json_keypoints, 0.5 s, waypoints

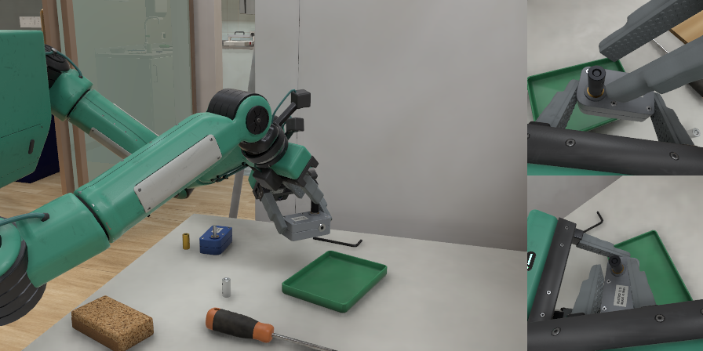R 728 -81 961, 45 55 -71, 77 -64 0, 28. L 722 -78 908, 46 -67 -58, -82 -57 0, 77. Camera 778 -948 1242, -14 95 -28, 99 14 0
{"right": {"points": [674.1, -146.2, 1045.4, 709.6, -65.4, 960.6, 746.3, -95.7, 960.5]}, "left": {"points": [667.3, 2.9, 978.1, 682.3, -105.0, 908.2, 762.5, -50.0, 908.1]}}

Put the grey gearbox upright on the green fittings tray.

{"right": {"points": [622.0, -211.3, 1088.7, 657.2, -130.5, 1003.8, 694.0, -160.7, 1003.7]}, "left": {"points": [693.3, -14.4, 950.3, 735.2, -113.1, 881.0, 794.7, -49.4, 880.9]}}
